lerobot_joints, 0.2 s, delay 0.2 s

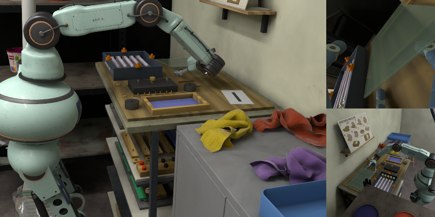R joints 4 69 60 77 88 39, 619 198 68, -6 98 -20, 13 -19 -97, 121, tips 0 -68 146, 58 34 147, -59 34 147. Torso joints 315. Base. Camera -3 -1356 495, 29 88 -37, 95 -30 3
{"j1.pos": 4.2, "j2.pos": 69.3, "j3.pos": 60.0, "j4.pos": 76.8, "j5.pos": 87.7, "j6.pos": 38.8, "grip.pos": 85, "thumb_x.pos": 0.0, "thumb_y.pos": -68.5, "thumb_z.pos": 146.4, "index_x.pos": 58.4, "index_y.pos": 34.2, "index_z.pos": 147.0, "middle_x.pos": -59.4, "middle_y.pos": 34.5, "middle_z.pos": 146.7, "t1.pos": 315.0, "forward.pos": 0.0, "left.pos": 0.0, "turn_left.pos": 0.0}

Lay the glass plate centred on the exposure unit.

{"j1.pos": 3.6, "j2.pos": 64.0, "j3.pos": 73.2, "j4.pos": 84.3, "j5.pos": 80.5, "j6.pos": 31.3, "grip.pos": 85, "thumb_x.pos": 0.0, "thumb_y.pos": -68.5, "thumb_z.pos": 147.2, "index_x.pos": 60.4, "index_y.pos": 32.2, "index_z.pos": 147.0, "middle_x.pos": -59.5, "middle_y.pos": 34.4, "middle_z.pos": 146.6, "t1.pos": 315.1, "forward.pos": 0.0, "left.pos": 0.0, "turn_left.pos": 0.0}
